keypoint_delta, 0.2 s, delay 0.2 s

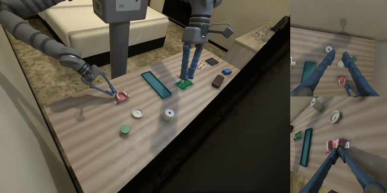R -92 556 493, 72 69 -7, -56 50 -66, 1. L 212 302 392, 6 91 -40, -78 -21 -59, 22. Camera 609, 12 75 65, 99 -16 0

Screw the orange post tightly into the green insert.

R502475501493509501500501503
